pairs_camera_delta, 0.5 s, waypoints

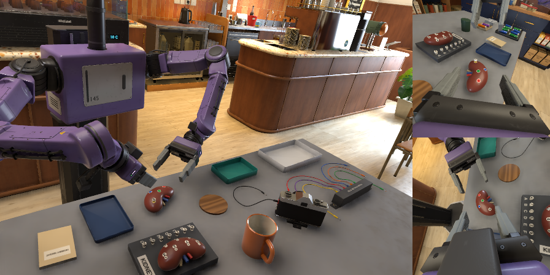R -167 94 741, 27 39 88, 73 52 -45, 60. L -114 104 884, -49 66 -57, -87 -32 38, 87. Camera 576, 13 -89 -45

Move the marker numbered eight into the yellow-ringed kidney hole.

R: position x=+0 y=-1 z=+0 | L: position x=+11 y=-37 z=+6 rotation rx=+0.1 ry=+0.2 rz=+0.1
